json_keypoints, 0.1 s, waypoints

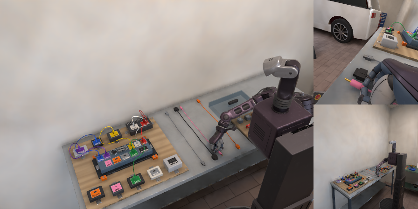R 301 79 13, -48 0 -88, -1 100 0, 0, tips 14 31 90, 16 45 92, 5 38 53, -9 35 47, -18 35 43. Base. Camera -568 753 1311, 71 -26 -65, -39 -92 -6
{"arm": {"points": [358.1, 79.7, 118.6, 300.7, 69.5, 13.3, 300.4, 89.5, 13.4], "thumb": [14.3, 30.9, 90.2], "index": [15.5, 45.4, 92.2], "middle": [5.4, 37.6, 53.1], "ring": [-8.7, 35.5, 46.9], "little": [-18.3, 35.0, 42.6]}, "base": [0.0, 0.0, 0.000]}

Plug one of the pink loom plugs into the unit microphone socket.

{"arm": {"points": [355.9, 77.8, 204.2, 312.4, 68.8, 92.2, 311.1, 89.8, 93.1], "thumb": [15.9, 41.6, 83.2], "index": [18.6, 33.6, 84.3], "middle": [5.4, 37.1, 53.8], "ring": [-8.4, 35.2, 47.0], "little": [-17.8, 34.1, 43.4]}, "base": [0.1, -0.6, 0.000]}
